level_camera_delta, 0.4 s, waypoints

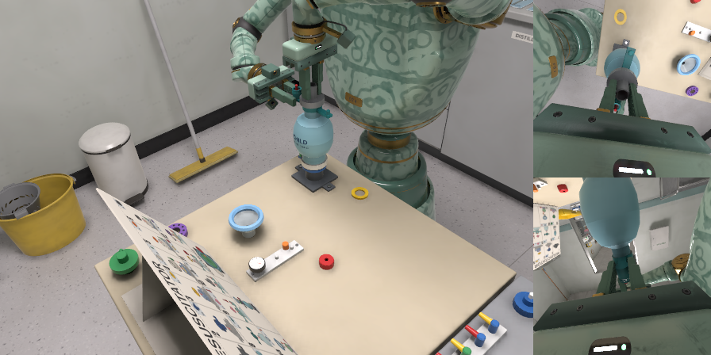R 21 505 899, 60 2 -80, 80 -1 60, 21. L 53 466 855, 0 100 1, -78 0 -62, 21. Base. Camera 712, -6 63 77, 100 10 0

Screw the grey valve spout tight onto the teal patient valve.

R500500500500500500479 L500500500500599500480 B500500500
